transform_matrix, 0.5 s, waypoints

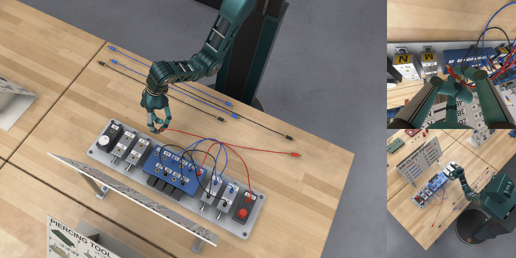R 536 -105 118, 47 33 -82, 27 83 49, 21, tips 0 30 106, 12 7 152, -12 7 153. Base. Camera 975 245 1233, -40 -19 -90, -46 89 2
matrix: -0.843 0.271 0.465 0.536 0.450 0.828 0.334 -0.105 -0.295 0.491 -0.820 0.118; gripper: 0.021; thumb: 0.000 0.030 0.106; index: 0.012 0.007 0.152; middle: -0.012 0.007 0.153
base: 0.000 0.000 0.000

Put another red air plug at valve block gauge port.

matrix: -0.735 0.452 0.506 0.596 0.678 0.507 0.532 -0.085 -0.016 0.734 -0.679 0.098; gripper: 0.006; thumb: 0.000 0.029 0.107; index: -0.002 -0.002 0.144; middle: 0.002 -0.002 0.144
